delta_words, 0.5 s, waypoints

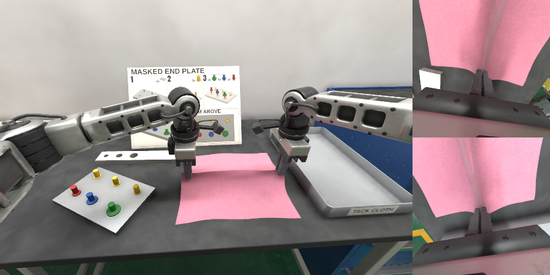R 216 355 394, 0 100 1, -6 -1 100, 3. L -51 354 380, 0 100 0, 6 0 -100, 2. Base. Camera 1215, 0 53 85, 100 0 0

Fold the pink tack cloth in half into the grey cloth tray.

R left 1 up 102 near 1 tipaway 2 tipleft 1 open 1 L left 1 up 101 near 1 tipaway 3 tipleft 2 close 1 B500500500
